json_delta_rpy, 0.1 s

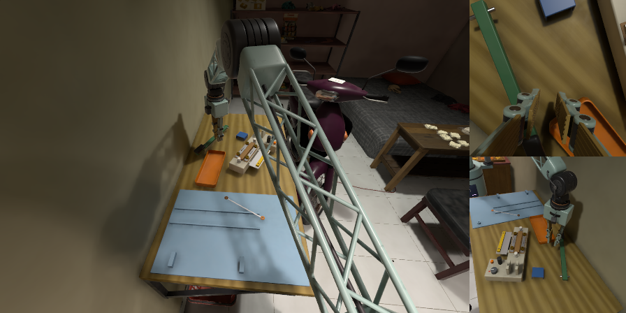R 959 393 96, 2 1 -100, -79 -61 -2, 28. Camera 63 217 760, 73 6 -68, 9 -100 0

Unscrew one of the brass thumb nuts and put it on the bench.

{"arm": {"position": {"x": -14.5, "y": -17.1, "z": 5.1}, "rotation": {"roll": 0.1, "pitch": 0.0, "yaw": -7.7}}}
